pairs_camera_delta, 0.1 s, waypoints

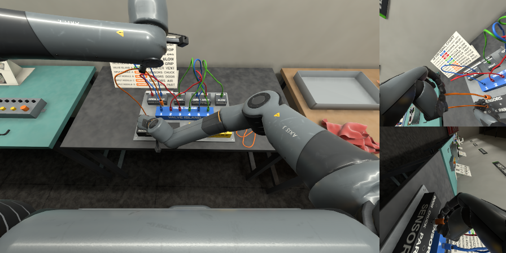R -192 -12 753, 11 -8 99, -97 -23 9, 6, tips 16 34 123, 25 61 125, 6 53 124, -13 52 121. L -160 -190 492, -32 59 74, 33 80 -50, 0, tips 18 -38 108, 24 -52 109, 6 -45 63, -14 -43 56. Base. Head 0 57. Camera 714, 0 -54 -84

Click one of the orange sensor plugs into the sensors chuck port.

R: position x=+0 y=+1 z=+0 rotation rx=+0.5 ry=-0.3 rz=+0.1 grip=+2 thumb thumb_x=+0 thumb_y=-1 thumb_z=-1 index index_x=+0 index_y=+2 index_z=-1 middle middle_x=+0 middle_y=+1 middle_z=-1 ring ring_x=+0 ring_y=+1 ring_z=+0 | L: position x=+1 y=+0 z=+1 rotation rx=+0.1 ry=+0.3 rz=+0.7 grip=+1 thumb thumb_x=+0 thumb_y=-6 thumb_z=-3 index index_x=-1 index_y=+5 index_z=-3 middle middle_x=+0 middle_y=+0 middle_z=+1 ring ring_x=+0 ring_y=+0 ring_z=+0 | base forward=+0 left=+0 turn_left=+0.0
